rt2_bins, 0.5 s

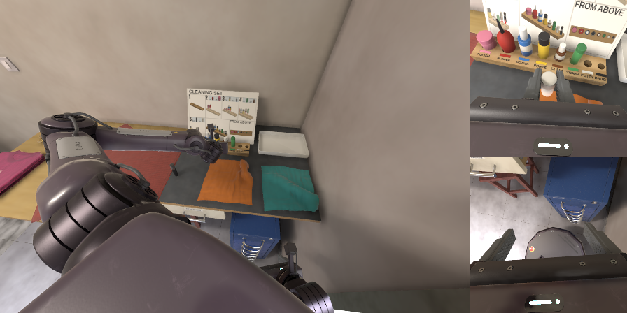R 243 27 46, 20 52 -83, 73 -65 -22, 110. L 492 459 137, 62 50 -60, 63 -78 0, 21. Base. Head 38 48. Camera 114 52 670, 52 41 -75, 62 -79 0

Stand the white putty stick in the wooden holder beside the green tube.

0 128 128 128 128 128 128 0 219 115 127 127 128 136 216 128 128 128 128 128
